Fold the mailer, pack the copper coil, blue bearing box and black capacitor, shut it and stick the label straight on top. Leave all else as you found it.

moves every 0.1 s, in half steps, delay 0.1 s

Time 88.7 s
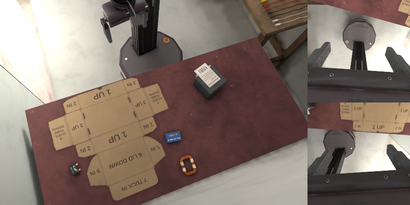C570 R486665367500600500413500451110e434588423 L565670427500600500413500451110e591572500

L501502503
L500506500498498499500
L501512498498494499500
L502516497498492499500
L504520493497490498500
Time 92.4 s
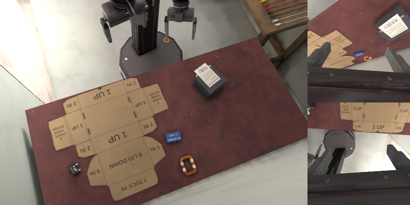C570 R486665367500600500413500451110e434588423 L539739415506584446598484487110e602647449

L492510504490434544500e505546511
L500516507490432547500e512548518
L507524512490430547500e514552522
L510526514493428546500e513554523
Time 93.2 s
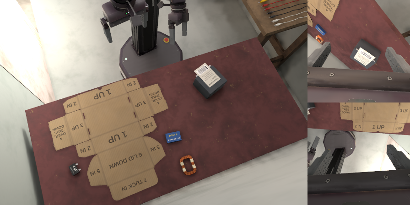C570 R486665367500600500413500451110e434588423 L539748418510581442547547575110e606671458

L461510512495432557500e506578562
L468504507496434553500e505572564
L471496504498438552500e501564566
L467484499501444552500e495558564
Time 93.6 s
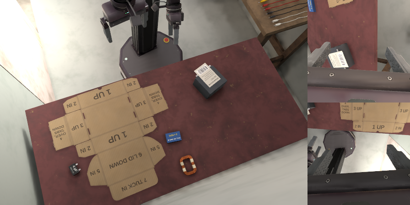C570 R486665367500600500413500451110e434588423 L532750421506582444480556580110e607689471

L468476493501448549500e491554564
L481476489500448546500e488548564
L498480489502448543500e488542567
L517484490503448538500e487536566
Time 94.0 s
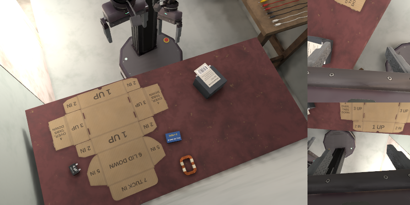C570 R486665367500600500413500451110e435588423 L526746419498584445430538561110e604701486

L531490490504450534500e487530566
L541498494505450532500e485526565
L549504499505450528500e483522564
L555508504506452523500e484518562
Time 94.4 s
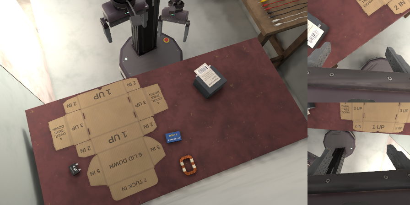C570 R486665367500600500413500451110e435588423 L532743416496585448405513528110e601708502

L559514509506454519500e484514559
L563518514506454516500e483510556
L563518518507458514500
L562520523507460512500
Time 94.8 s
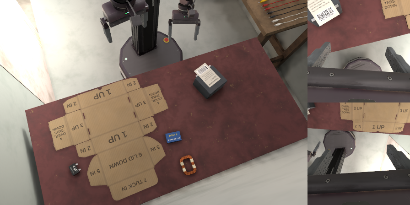C570 R486665367500600500413500451110e435588423 L545746418501588452400497492110e597711515

L561522527506462509500
L559520528507466507500
L555520530505470506500
L550518529504472505500
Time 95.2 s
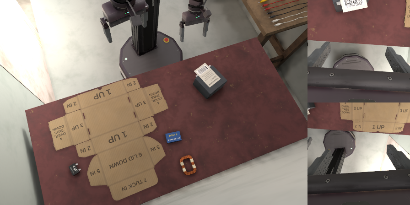C570 R486665367500600500413500451110e435588423 L559750423507590458408490463110e594712526

L546518529505474503500
L539516529505478503500
L535514526503480502500
L530512523504484501500
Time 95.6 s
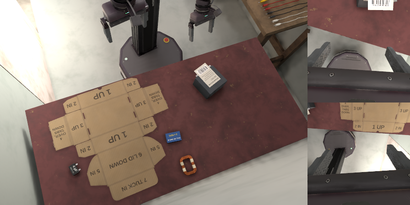C570 R486665367500600500413500451110e435588423 L569753429511592463417488445110e593711534

L525510520504488501500
L519508518502490501500
L513506513502492501500
L509504508
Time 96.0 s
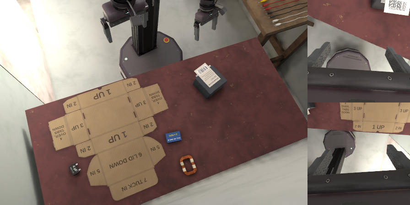C570 R486665367500600500413500451110e435588423 L574755433514593467423489437110e592710538

L504502505500498500500
hold
hold
hold
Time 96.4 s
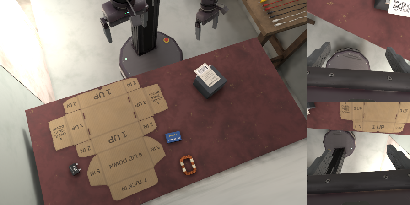C570 R486665367500600500413500451110e435588423 L576756434515594468425489435110e592710538

hold
hold
L499504504
hold
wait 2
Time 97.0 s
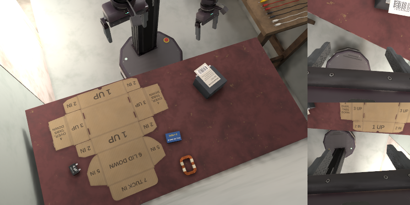C570 R486665367500600500413500451110e435588423 L575756434515594468425489435110e592710539

hold
R496504502
R491510499498500499500
R487516494
R481522489497500498500e482520490
R473530486498502496500e473530489
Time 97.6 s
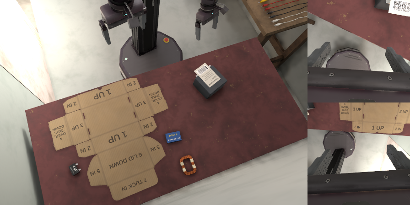C570 R484667366501600500413501451110e433589422 L576756434515594468425489435110e592710539

R467540485496502495500e471534490
R462548484495502497500e466538489
R460556485495500497500e465548488
R460566487e462556489
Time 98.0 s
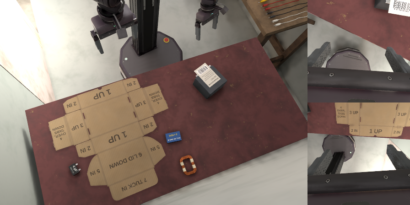C570 R477675362504600497412502452110e426597420 L575756434515594468425489435110e592710539

R461576490497502498500e462562489
R462586496497502498500e460570492
R466594501498498496500e462576496
R477594506496496495500e465584498
